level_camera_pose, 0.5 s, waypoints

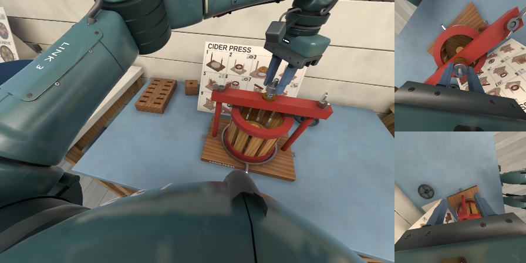R 447 183 234, -1 100 0, -42 0 -91, 64. L 201 216 334, 0 100 0, -37 0 93, 33. Base. Head 14 51. Camera 1220, 0 77 63, 100 0 0
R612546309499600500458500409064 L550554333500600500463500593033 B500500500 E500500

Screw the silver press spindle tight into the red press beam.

L551554334500600501451499587043
